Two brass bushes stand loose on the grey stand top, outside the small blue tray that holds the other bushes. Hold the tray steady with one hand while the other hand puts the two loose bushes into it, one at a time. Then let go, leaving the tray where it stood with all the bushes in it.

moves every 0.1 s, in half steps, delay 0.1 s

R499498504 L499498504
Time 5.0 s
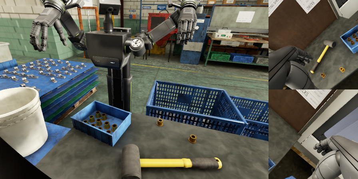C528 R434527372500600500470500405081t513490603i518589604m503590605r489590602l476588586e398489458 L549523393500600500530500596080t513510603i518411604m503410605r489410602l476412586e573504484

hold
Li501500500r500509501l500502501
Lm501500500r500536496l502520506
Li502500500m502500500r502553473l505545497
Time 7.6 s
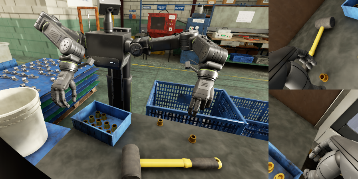C528 R445578357513599496466500406029t512520604i518561605m503562606r490563602l477565592e396517437 L561580352503600507549492587046t513490604i520431605m505431605r492466556l482467551e577530442

R509562486e502574477 L513580443
R507542492497502497500e503552486 L506556462498506499500
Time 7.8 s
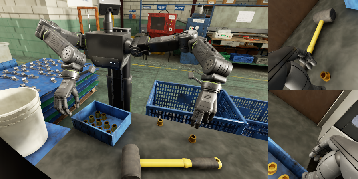C528 R446585356515599495465500406033t512517605i518562605m503563605r490563602l477565592e396524434 L563589346504600508551491585046t513490604i520431605m505431605r492466556l482467551e573530435

L501530479
hold
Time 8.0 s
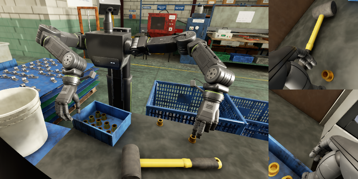C528 R447589354516599494465500406034t512517605i518562605m503563605r490563602l477565592e396529433 L564594342505600508553491585046t513490604i520431605m505431605r492466556l482467551e570532430

R499500504
hold
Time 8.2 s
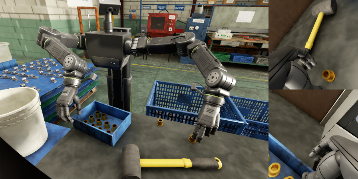C528 R447590354516599494464500407034t512516605i518562605m503563605r490563602l477565592e396530433 L565596341504600507553491584046t513490604i520431605m505431605r492466556l482467551e569532428

hold
hold
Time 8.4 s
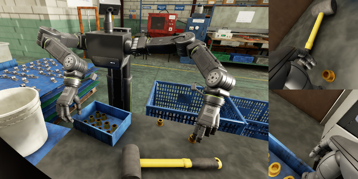C528 R447590354516599494464500407034t512516605i518562605m503563605r490563602l477565592e396531433 L565596341504600507553492584046t513490604i520431605m505431605r492466556l482467551e569533428

hold
hold
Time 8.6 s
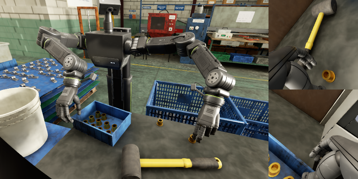C528 R447590354516599494464500407034t512516605i518562605m503563605r490563602l477565592e396531433 L564596341504600507553492584046t513490604i520431605m505431605r492466556l482467551e569533428

R498496506 L497494507
hold
hold
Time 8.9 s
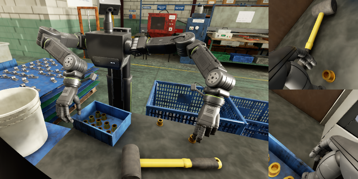C528 R447590354516599494464500407034t512516605i518562605m503563605r490563602l477565592e396531433 L564596341504600507553492584046t513490604i520431605m505431605r492466556l482467551e569533428

hold
L496498505
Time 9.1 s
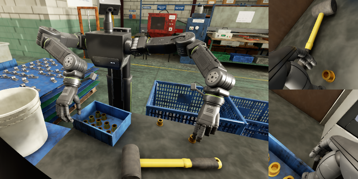C528 R447590354516599494464500407034t512516605i518562605m503563605r490563602l477565592e395530433 L564596341505600507553492584046t513490604i520431605m505431605r492466556l482467551e569532428

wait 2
R494512504501500498500t500502500i500499500m500499500r500499500l500499500 L490514509t500498500i500501500m500501500
R490524503t500506500i500495500m500495500r500495500l500495500 L484530513t500492500i500507500m500507500
